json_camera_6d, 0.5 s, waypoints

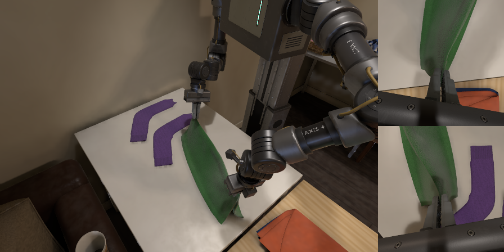R 30 -46 1060, -7 92 38, -95 6 -31, 4. L 159 222 769, -9 58 81, 94 -21 25, 4. Base. Camera 1627, 0 -74 -68
{"right": {"position": [0.030, -0.046, 1.060], "rotation": [0.312, 0.379, -0.871, -0.948, 0.061, -0.313], "gripper": 0.004}, "left": {"position": [0.159, 0.222, 0.769], "rotation": [-0.316, -0.788, 0.528, 0.944, -0.209, 0.254], "gripper": 0.004}, "base": [0.000, 0.000, 0.000]}

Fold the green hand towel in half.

{"right": {"position": [-0.003, -0.072, 1.034], "rotation": [0.575, 0.325, -0.751, -0.818, 0.220, -0.532], "gripper": 0.001}, "left": {"position": [0.253, 0.165, 0.777], "rotation": [-0.575, -0.691, 0.438, 0.806, -0.386, 0.449], "gripper": 0.004}, "base": [0.000, 0.000, 0.000]}
